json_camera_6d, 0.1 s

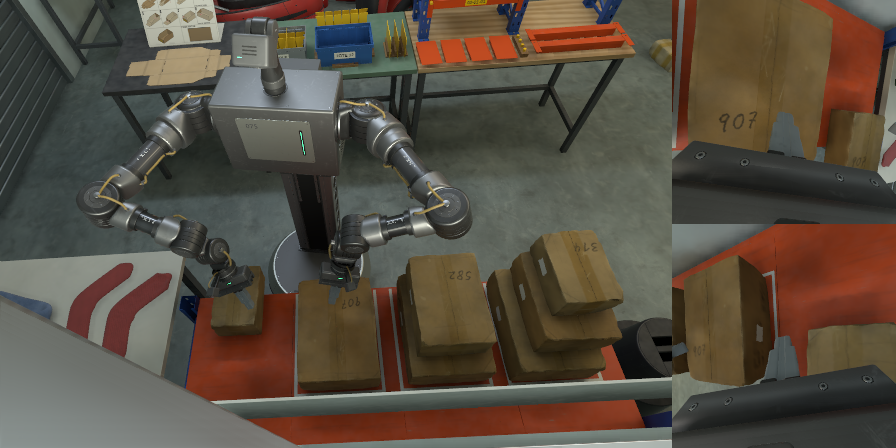R -259 241 1195, 41 79 45, -91 35 21, 0. L -11 225 1189, -21 81 54, -98 -16 -14, 0. Base. Camera 1318, -6 -54 -84
{"right": {"position": [-0.259, 0.241, 1.195], "rotation": [-0.006, 0.494, -0.869, -0.913, 0.352, 0.206], "gripper": 0.000}, "left": {"position": [-0.011, 0.225, 1.189], "rotation": [0.025, 0.561, -0.828, -0.977, -0.160, -0.138], "gripper": 0.000}, "base": [0.000, 0.000, 0.000]}

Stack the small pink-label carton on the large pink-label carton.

{"right": {"position": [-0.287, 0.231, 1.200], "rotation": [0.000, 0.518, -0.855, -0.900, 0.373, 0.225], "gripper": 0.000}, "left": {"position": [-0.047, 0.215, 1.193], "rotation": [0.024, 0.570, -0.821, -0.975, -0.170, -0.146], "gripper": 0.000}, "base": [0.000, 0.000, 0.001]}
